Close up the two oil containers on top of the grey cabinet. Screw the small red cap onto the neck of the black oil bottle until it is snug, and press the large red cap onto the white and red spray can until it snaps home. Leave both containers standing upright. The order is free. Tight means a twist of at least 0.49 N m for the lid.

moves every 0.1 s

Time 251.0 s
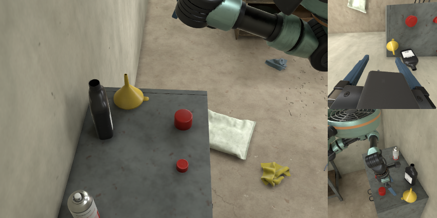C550 R508643472467594506482500402080e517589395

hold
R501504498498505501500
R501509495495512502500
R501516493492522503500
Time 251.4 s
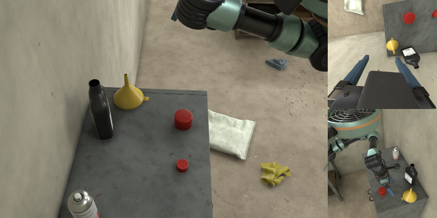C550 R509646471466594505469494405080e516590394

R501522491489531504500
R500526490485537505500
R499528491484539505500
R499529492483539505500
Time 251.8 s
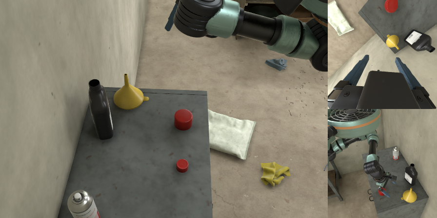C550 R509657467462592504425472440080e516592391

R499528492483540505500
R500528492482540504500
R500529491482539504500
R500529490482539505500
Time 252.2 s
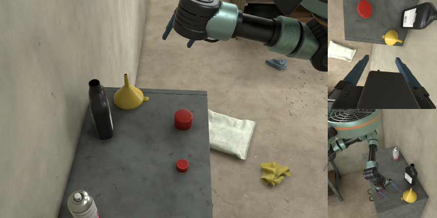C550 R508670463458591503409458502080e515594391

R501528488481539505500
R502529487480539504500
R502530485480538504500
R503531483480538504500
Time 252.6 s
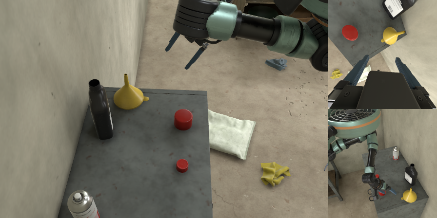C550 R509684457453588502432463563080e515595392

R504532481479538504500
R506534475479536504500
R509535469480533503500
R513533463483528502500
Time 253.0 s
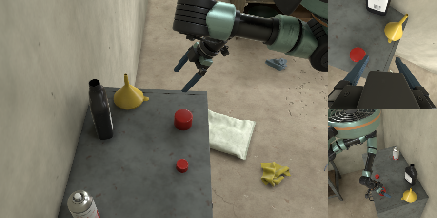C550 R513699445449586501478486596080e515597393

R517529460487522502500
R519526460490516501500
R518524462493511501500
R513521470496506501500
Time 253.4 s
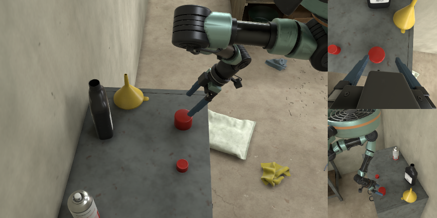C550 R520710428448585501501499600080e514602391

R508516481498502500500
R504510490e499512492
Re500508493
R500501499
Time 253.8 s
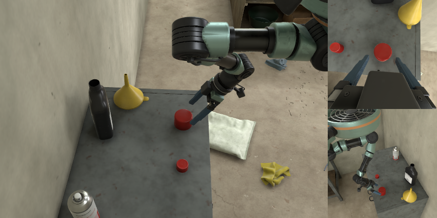C550 R522714424448585501501500600080e513608388

hold
hold
R494508501
R487517501e500514492
R483522501
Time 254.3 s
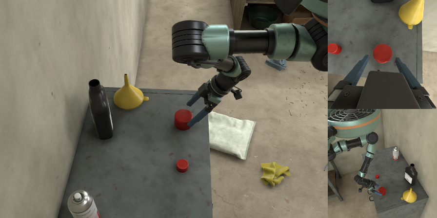C550 R519717424448585500501500600080e513611387

R482524500e501518490
R485522500e501517490
R490516500e502516491
R495509500
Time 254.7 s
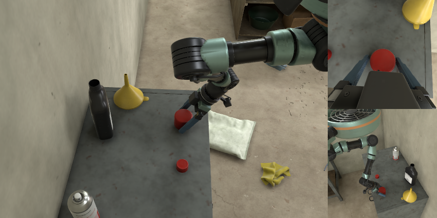C550 R513727424448585500501500600080e514618383

hold
hold
R500500500500500500480
hold
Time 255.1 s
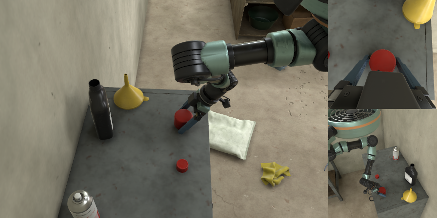C550 R512727425448585501501500600073e514619382

hold
hold
hold
R500500500500500500495
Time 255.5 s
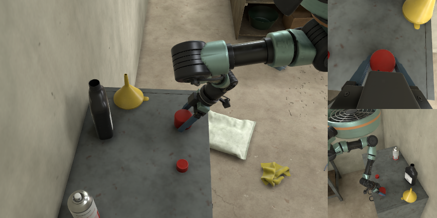C550 R512727425448585501501500600063e514619382

R499499499
R496494494e501495488
R491486488500499500500e503490475
R484476480500497500500e507483461
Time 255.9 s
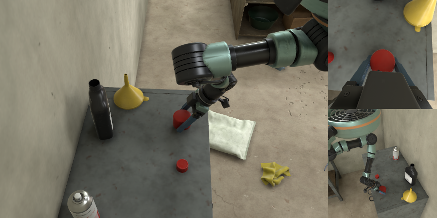C550 R510724422448585500501500600062e514616377

R478468473500496500500
R474464469500496500500e518469450
R473462467500496500500e526472444
R473461466500496500500e530470450
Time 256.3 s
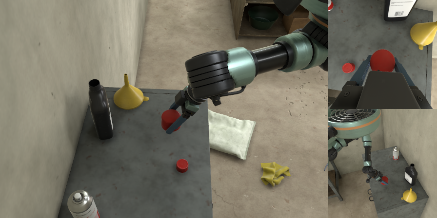C550 R500709409449586497494500600062e522604355

R472461466500496500500e533472457
R471464465500496500500e535479462
R471468463500496500500e535486466
R469472462500495500500e531493472
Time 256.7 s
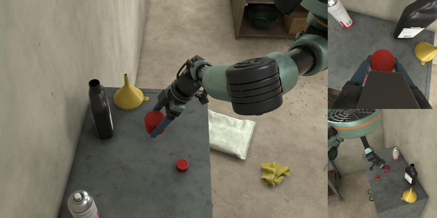C550 R487693393449586494488500599062e538594338

R468476461500495500500e526494479
R468481460500495500500e520493487
R467485459499495501500e516501488
R467489459499495501500e511506490
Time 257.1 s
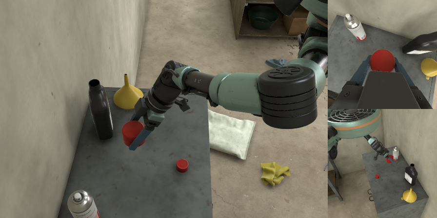C550 R473684375450586490481500598062e547592331

R467493458500495500500
R467497459500495501500
R467500460500495501500
R468502460500495501500
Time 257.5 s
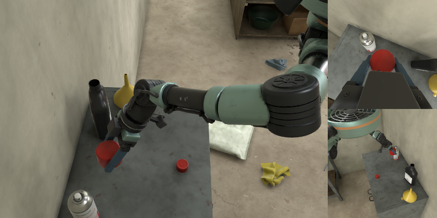C550 R459682357451586487473500596062e548594330

R468502460499495501500
R470502462499495501500
R473502465500496500500
R479501474500497500500
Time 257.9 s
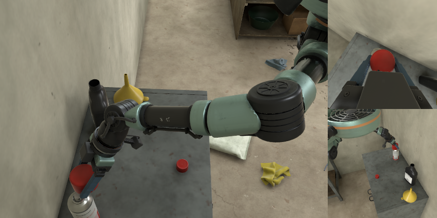C550 R446683340451586483466500594062e543600331

R486501483
R493500492499499501500
hold
hold
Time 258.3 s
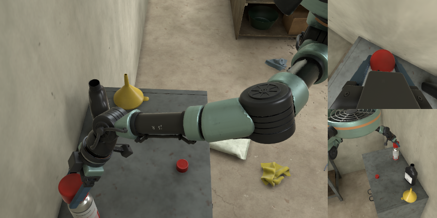C550 R442683335451585481465500594062e542602333

hold
hold
R501508499
R501515499
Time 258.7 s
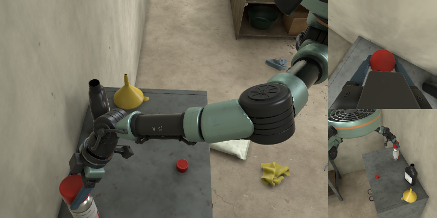C550 R442686335451585481465500594062e542602332

R500517499
R500517500
R500516500
R500514500
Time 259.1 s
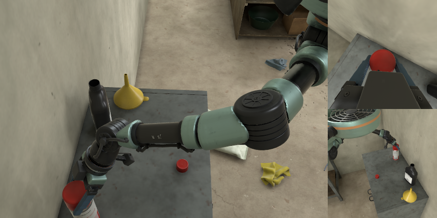C550 R442693335451585481465500593064e540607333

R500513501
R500511501
R501512500
R500514500
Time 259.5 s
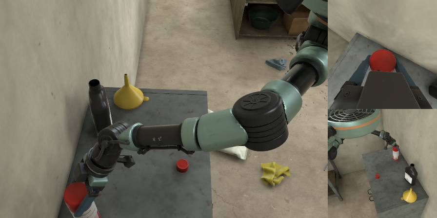C550 R442695335450585481465500594065e540609333

R500514500
hold
hold
R500508500
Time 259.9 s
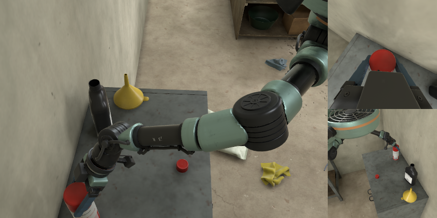C550 R442695335450584481465500594065e540609333

R500503500
R500499500
R501497500
hold
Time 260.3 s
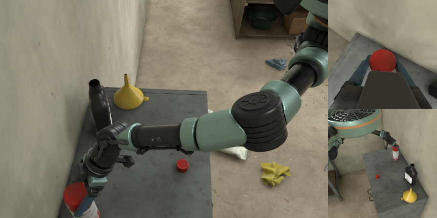C550 R442695335451585481465500594065e540608333

hold
R499497500
hold
hold
hold
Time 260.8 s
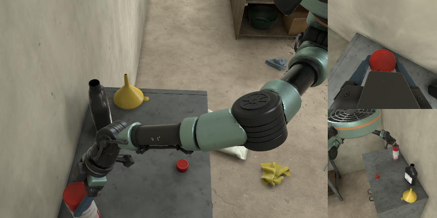C550 R442694335451585481465500594065e540608333

R501501500
R500503500
R500503500
hold
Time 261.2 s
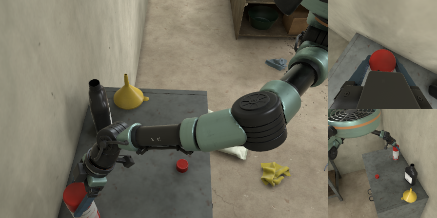C550 R442695335451585481465500594065e540608333

hold
hold
R501501500501500499515
hold
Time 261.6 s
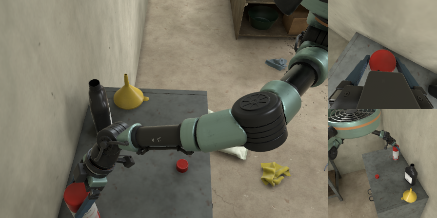C550 R442695335451586482465500594080e540608333

R500501500500500500500
hold
hold
R500499500
R501497501
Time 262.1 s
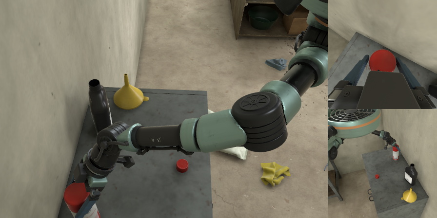C550 R442695335451585482465500594080e540608333

R505491502
R509485503
R515474505
R523467509500499499500
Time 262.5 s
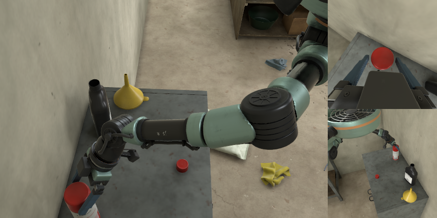C550 R446688336451585482465500594080e544602331

R533473517502496498500
R542484524505494497500
R547499529507491496500
R549510532508489495500
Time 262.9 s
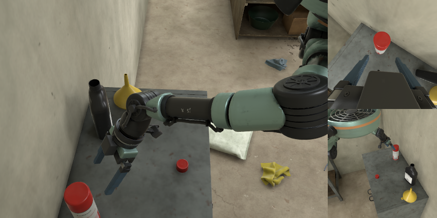C550 R463680346456588483456496590080e553592328

R549516533508488495500
R549517533508488495500
R550517533508488494500
R550517533508488494500
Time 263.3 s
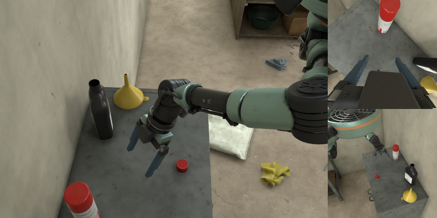C550 R485687361465593486441489580080e556592325

R548519532507487493500
R546522531507487492500
R541528528508485490500
R535535523509483488500
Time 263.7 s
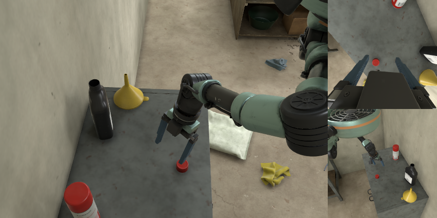C550 R505697374478597491424489564080e555599324

R525539516508484487500
R516538509507486487500
R508529505505489490500
R503519502503493493500
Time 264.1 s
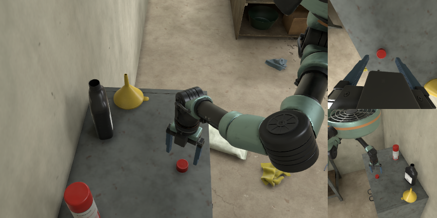C550 R513713379497600499411498545080e551612325

R501509500
hold
hold
R501508500500500500478
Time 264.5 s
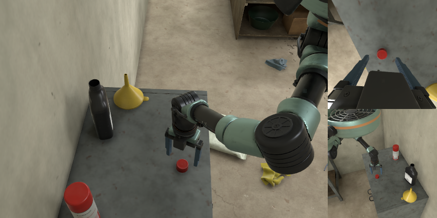C550 R513715379500600500410500543080e550614326

R501516501
R501522501
R501523500
R501520499
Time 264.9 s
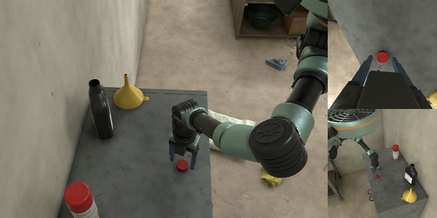C550 R513724379500600500410501543058e549620327

R500515500
R500508501
hold
hold
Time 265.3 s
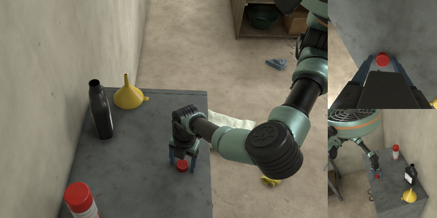C550 R514728380500600500410500543058e549623328

R500500499500500500460
R500500499500500500460
R500500500500500500460
R500500500500500500460
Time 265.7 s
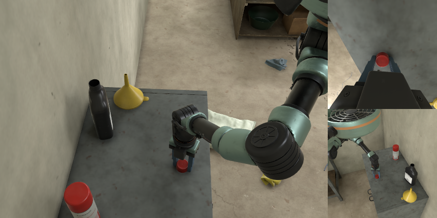C550 R514728380500600500410500543039e549623328

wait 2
R499498500500499500500
R496491502500497500500
R493482504500495500500
R488470507500491500500
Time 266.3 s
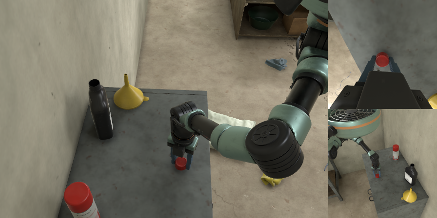C550 R512724380500600500408500539039e548621328

R484459510500488500500
R480452511500486500500
R478448512500484500500
R476447513500484500500
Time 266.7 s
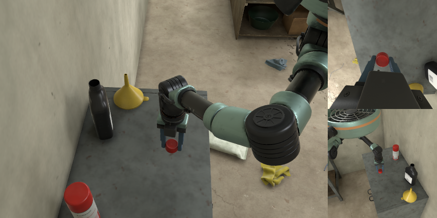C550 R503703385500600500402500519039e545611329

R474449514500484500500
R471453515500483500500
R467456517500483500500
R464460520500484500500
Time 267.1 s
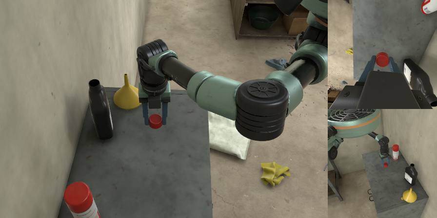C550 R491682392500600500400500493039e538601336

R462465521500484500500
R458471522500484500500
R456477524500485500500
R455483524500486501500
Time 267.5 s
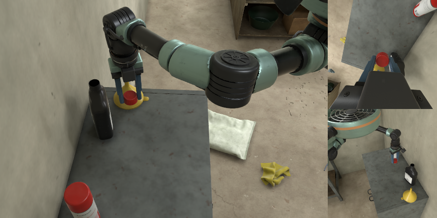C550 R473669401501600500405501469039e526597350

R455487524500487501500
R457493522500489501500
R462497520500491501500
R471500514500493502500
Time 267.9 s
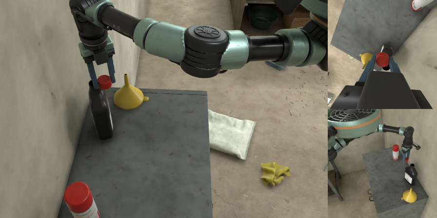C550 R454664412501600501412502453039e517600370

R481501508499495502500
R491501503
R497500501500500500500
hold
